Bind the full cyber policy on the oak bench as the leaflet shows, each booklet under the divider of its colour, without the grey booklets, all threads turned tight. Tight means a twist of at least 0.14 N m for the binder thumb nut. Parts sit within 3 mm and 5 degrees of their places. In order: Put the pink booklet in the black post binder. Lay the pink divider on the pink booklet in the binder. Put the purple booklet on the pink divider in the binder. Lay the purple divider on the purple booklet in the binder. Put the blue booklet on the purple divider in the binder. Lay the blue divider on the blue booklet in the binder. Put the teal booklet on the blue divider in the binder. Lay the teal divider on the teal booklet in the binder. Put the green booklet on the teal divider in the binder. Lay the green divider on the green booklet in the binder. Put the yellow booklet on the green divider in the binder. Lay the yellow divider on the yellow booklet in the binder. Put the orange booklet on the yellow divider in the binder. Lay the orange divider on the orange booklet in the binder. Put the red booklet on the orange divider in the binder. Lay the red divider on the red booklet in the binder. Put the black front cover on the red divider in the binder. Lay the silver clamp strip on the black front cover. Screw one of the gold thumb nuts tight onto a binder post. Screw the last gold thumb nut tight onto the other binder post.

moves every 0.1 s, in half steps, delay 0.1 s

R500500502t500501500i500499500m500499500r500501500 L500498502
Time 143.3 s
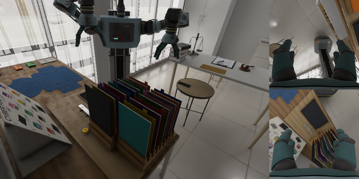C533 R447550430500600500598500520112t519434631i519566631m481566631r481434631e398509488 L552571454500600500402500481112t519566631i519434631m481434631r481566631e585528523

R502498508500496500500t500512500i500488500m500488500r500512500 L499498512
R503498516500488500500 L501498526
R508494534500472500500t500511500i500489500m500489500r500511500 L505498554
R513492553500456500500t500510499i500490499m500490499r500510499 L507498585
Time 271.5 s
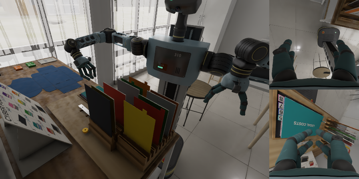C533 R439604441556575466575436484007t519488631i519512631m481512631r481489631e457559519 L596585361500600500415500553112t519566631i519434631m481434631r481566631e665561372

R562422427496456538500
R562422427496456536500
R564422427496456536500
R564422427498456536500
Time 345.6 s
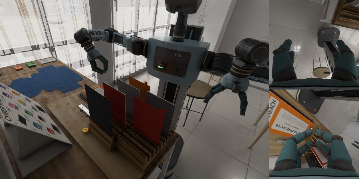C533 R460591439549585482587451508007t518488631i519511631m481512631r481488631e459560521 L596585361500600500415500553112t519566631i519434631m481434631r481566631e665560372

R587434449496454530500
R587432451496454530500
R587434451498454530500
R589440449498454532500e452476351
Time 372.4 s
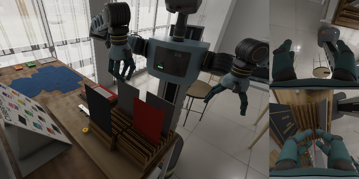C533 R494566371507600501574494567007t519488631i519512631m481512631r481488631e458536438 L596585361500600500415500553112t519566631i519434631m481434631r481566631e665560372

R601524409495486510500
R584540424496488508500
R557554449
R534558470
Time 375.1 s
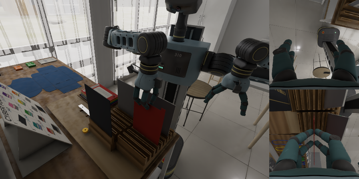C533 R514582352500600500567500574000t518493632i519507632m481507632r481492631e478540418 L596586361500600500415500553112t519566631i519434631m481434631r481566631e665560372

Rt500510495i500485492m500486493r500512494
Rt500519490i500472482m500473483r500524484
R500498504t500525485i500463473m500464474r500533475
R500488504r500532476
R500476504t500523486i500465474
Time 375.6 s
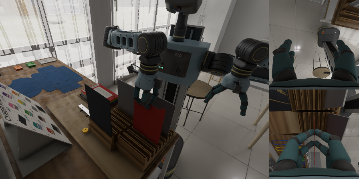C533 R514582352500600500567500574000t518495630i519506631m481506631r481494630e478540418 L596586361500600500415500553112t519566631i519434631m481434631r481566631e665560372

R498454506
R493438510498500498500
R475434525494500496500
R451444545492500492500
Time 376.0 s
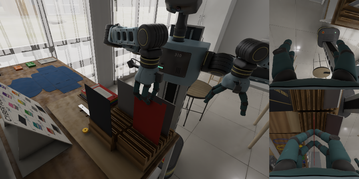C533 R514575352500600500567500575000t518495630i519505631m481505631r481494630e479537419 L596586361500600500415500553112t519566631i519434631m481434631r481566631e665560372

R424460568489500485500
R405474585485500481500
R395482594483500479500
R395486598483500481500
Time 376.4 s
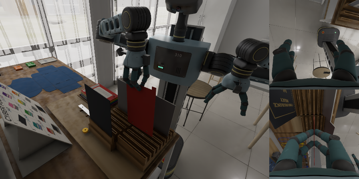C533 R503567362507599493567500574000t518495630i519505631m481505631r481494630e464536430 L596586361500600500415500553112t519566631i519434631m481434631r481566631e665560372

R395486598485500481500e413534631
R395486598485500481500e429538636
R393486598485500479500e445542635
R393488598485500479500e459548632
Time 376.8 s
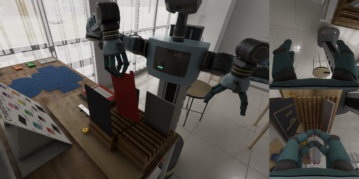C533 R485564378519596481567501574000t519495630i519505631m481505631r481494630e448542453 L596586361500600500415500553112t519566631i519434631m481434631r481566631e666561372

R393488598485500479500e473548625
R393488596485500479500e488540620
R395488596485498479500
R399488595485500479500
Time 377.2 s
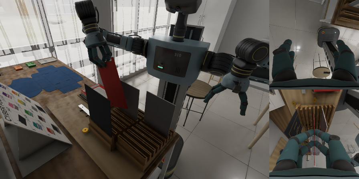C533 R466562395531591472567500574000t519495630i519505631m481505631r481494630e442550477 L596585361500600500415500553112t519566631i519434631m481434631r481566631e666561372

R409496587487504477500
R426508576493508474500
R449524559502512470500
R467538546510516464500
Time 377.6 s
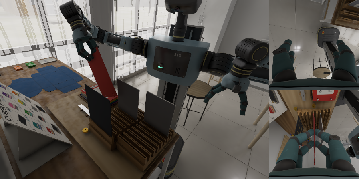C533 R450561410543583464568497573000t519495630i519505631m481505631r481494630e444556493 L596585361500600500415500553112t519566631i519434631m481434631r481566631e665561372

R480544537514520463500
R486548535516522461500t500522487r500532475
R488548535516522461500
R488548535516520459500
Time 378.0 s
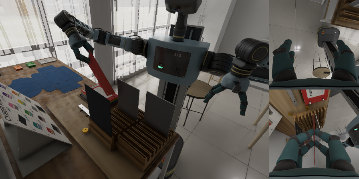C533 R446568417556574463573477564000t519495630i519505631m481505631r481494630e446559500 L596585361500600500415500553112t519566631i519434631m481434631r481566631e665561372

R488546535516520459500
R488548533516520459500
R488548533516522461500
R488548535516520461500
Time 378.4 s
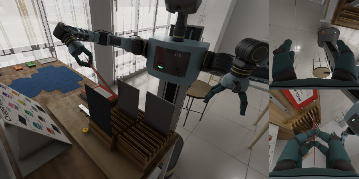C533 R444577423569561462571452551000t519495630i519505631m481505631r481494630e448562505 L596585361500600500415500553112t519566631i519434631m481434631r481566631e665561372

R488548535516520461500
R488548535516520461500
R488548533516522461500
R490548536516522461500
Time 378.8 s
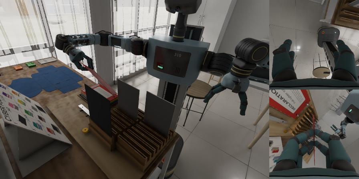C533 R442585429577547457563431537000t518495630i519505631m481505631r481494630e450563509 L596585361500600500415500553112t519566631i519434631m481434631r481566631e665561372

R490548536516520461500
R490548536516520461500
R490550534516520461500
R490550534516522461500
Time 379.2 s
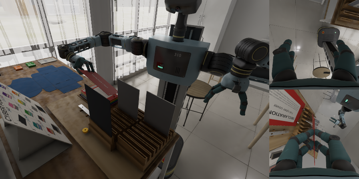C533 R439593435581532451547415522000t518495630i519505631m481505631r481495630e452564512 L596585361500600500415500553112t519566631i519434631m481434631r481566631e665561372

R490548536516522461500
R490548536516522461500
R490548536514520461500
R492548534514520463500
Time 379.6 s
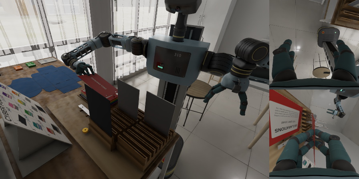C533 R437602441580517442527404508000t518495630i519506631m481505631r481495630e452564513 L596585361500600500415500553112t519566631i519434631m481434631r481566631e665561372

R494548530514518469500
R497546524511514475500
R499536516507508484500
R500526508
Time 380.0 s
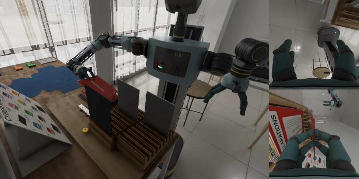C533 R436610446575506434506400499000t518495630i519506631m481506631r481495630e451565511 L596585361500600500415500553112t519566631i519434631m481434631r481566631e665560372

R502514502
hold
R502500500500500500500
Rt500521488m500465473r500531476
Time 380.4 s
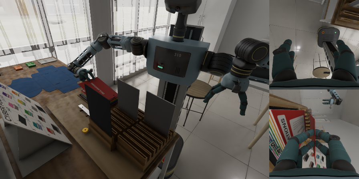C533 R435614447575504433503400497000t518495630i519506631m481506631r481495630e450567509 L596585361500600500415500553112t519566631i519434631m481434631r481566631e665560372

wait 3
R504498500
R506496498
hold
hold
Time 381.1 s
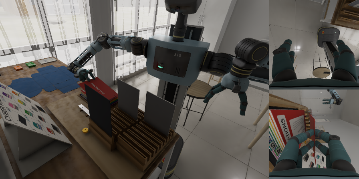C533 R436614446575504433503400497000t518495630i519506631m481506631r481495630e450567509 L596585361500600500415500553112t519566631i519434631m481434631r481566631e665560372

hold
R499502514498502498500
R497506526498502496500
R496510534498502496500
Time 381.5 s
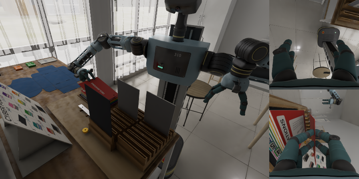C533 R435614447574503433502400498000t518495630i519506631m481506631r481495630e450566510 L596585361500600500415500553112t519566631i519434631m481434631r481566631e665560372

R496508534498500496500
R499506524
R501508512
R504524504502500502500
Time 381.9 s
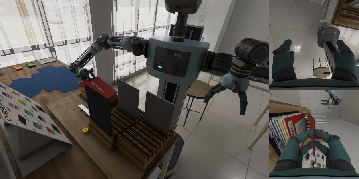C533 R435616452574501433500400498000t518495630i519506631m481506631r481495630e450567509 L596585361500600500415500553112t519566631i519434631m481434631r481566631e665560372

R504538500504500504500
R504532500504500504500
R502518500
hold
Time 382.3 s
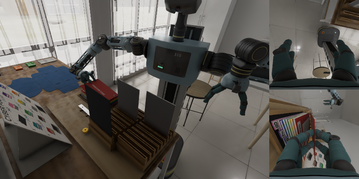C533 R435621452574503433502400497000t518495630i519506631m481506631r481495630e449569507 L596585361500600500415500553112t519566631i519434631m481434631r481566631e665560372

hold
hold
R502498500502498502500
hold
R502498500500496500500
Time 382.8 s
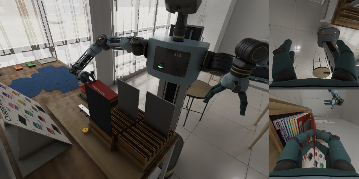C533 R435621452574504433502400496000t518495630i519506631m481506631r481495630e449569507 L596585361500600500415500553112t519566631i519434631m481434631r481566631e665560372

R500498502500496500500
hold
R502498502
R502498502500502500500
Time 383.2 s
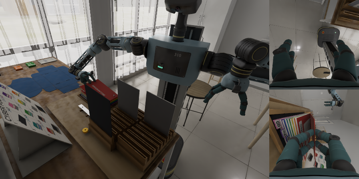C533 R435621452575504434502400496000t518495630i519506631m481506631r481495630e449569506 L596585361500600500415500553112t519566631i519434631m481434631r481566631e665560372

hold
hold
hold
R502500502t500511495i500480489m500480488r500517490
Rt500500501i500501500m500499500r500499500
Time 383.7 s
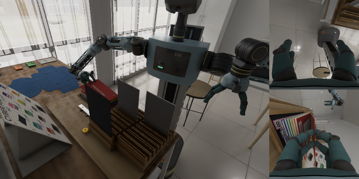C533 R435621452575504434502400496000t518495630i519506631m481506631r481495630e449569506 L596585361500600500415500553112t519566631i519434631m481434631r481566631e665560372

Rt500498500i500502500m500502500r500498500
Rt500496500i500504500m500504500r500496500
hold
hold
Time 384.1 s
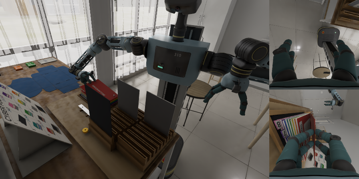C533 R435621452575504434502400496000t518492631i519509632m481509632r481492630e449569506 L596585361500600500415500553112t519566631i519434631m481434631r481566631e665560372

hold
hold
R502498500500502502500r500501500
R502498500504502506500
R504498500511500513500
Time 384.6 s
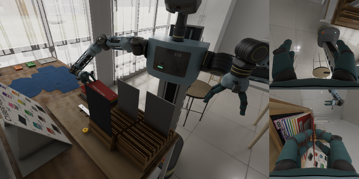C533 R435621452574505433503400496004t518490631i519510631m481510631r481490630e449569507 L596585361500600500415500553112t519566631i519434631m481434631r481566631e665560372

R506498498519500521500
R506496498524500529500e527478548 Le502500500
R504496498528500536500
R504496498530500538500
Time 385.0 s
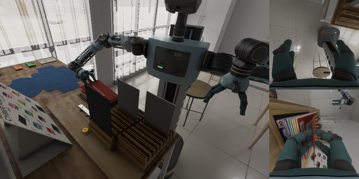C533 R435622452573522435516403484004t518490631i519510631m481510631r481491630e452566512 L596585361500600500415500553112t519566631i519434631m481434631r481566631e665560372

R504496498532500538500
R500496502530500536500
R494496508524500529500
R481498519517500521500
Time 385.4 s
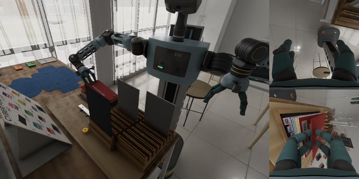C533 R435622452565549442537413467004t518490631i519510631m481510631r481491630e458562520 L596585361500600500415500553112t519566631i519434631m481434631r481566631e665560372

R468498532
R462488534504498506500
R465470526502496504500
R480448499500490508500t500499500i500501500m500501500r500499500
